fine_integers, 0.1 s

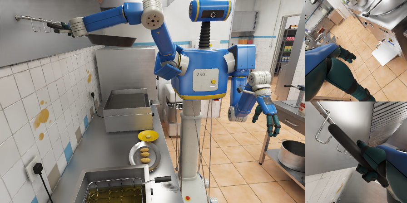R 77 -766 788, -60 -47 -65, -69 -12 72, 0, tips 56 102 76, 22 38 73, 6 33 64. L 467 138 401, 0 0 -100, -100 0 0, 96, tips 15 12 123, 21 -106 124, 4 -106 125. Base. Camera 1085 -393 793, -93 6 -37, 8 100 -2
7653,-76625,78838,18660,-13399,-2983,0,5576,10169,7596,2185,3789,7306,578,3321,6380,46700,13824,40087,-22207,22211,59,9600,1518,1199,12309,2120,-10567,12424,407,-10620,12530,0,0,0

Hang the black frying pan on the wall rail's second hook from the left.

7763,-76527,78874,18737,-13080,-3261,0,6455,9545,8048,2189,3880,6798,499,3789,5715,46732,13939,40084,-22215,22217,27,9600,1518,1199,12309,2120,-10566,12424,407,-10620,12530,-5,0,-2
